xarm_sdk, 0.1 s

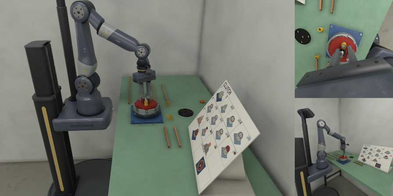R 372 -99 139, 5 -10 -99, -86 -51 1, 26. Base. Camera 324 -1191 653, 5 90 -44, 100 -5 0
arm.set_servo_cartesian([371.7, -99.3, 139.0, 179.3, -6.5, -59.1])
arm.set_gripper_position(201)
base.move(0.0, 0.0, 0.0)

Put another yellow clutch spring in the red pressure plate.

arm.set_servo_cartesian([377.7, -92.0, 152.9, 179.6, -1.1, -59.4])
arm.set_gripper_position(246)
base.move(0.0, -0.1, 0.0)
